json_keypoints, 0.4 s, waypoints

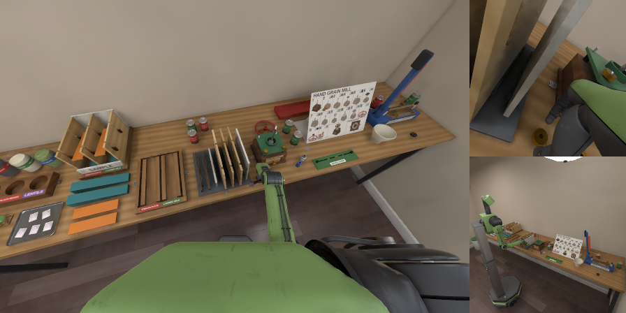R 477 -128 28, 0 0 -100, 100 7 0, 23, tips 15 20 124, 15 73 126, 6 44 75, -10 41 66. Base. Head 0 58. Camera 119 0 803, 53 0 -85, 0 -100 0
{"arm": {"points": [476.2, -128.6, 148.5, 454.9, -129.9, 28.4, 498.1, -127.1, 28.5], "thumb": [15.0, 20.1, 124.1], "index": [15.1, 73.1, 125.7], "middle": [6.3, 43.7, 74.6], "ring": [-9.8, 40.6, 66.5]}, "base": [0.0, 0.0, 0.000], "head": [0.000, 1.011]}

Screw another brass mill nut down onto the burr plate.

{"arm": {"points": [476.0, -128.5, 135.8, 455.0, -129.8, 15.8, 497.7, -127.0, 15.9], "thumb": [15.1, 20.2, 124.2], "index": [15.2, 73.1, 125.4], "ring": [-9.8, 40.6, 66.6]}, "base": [0.1, 0.0, 0.000]}
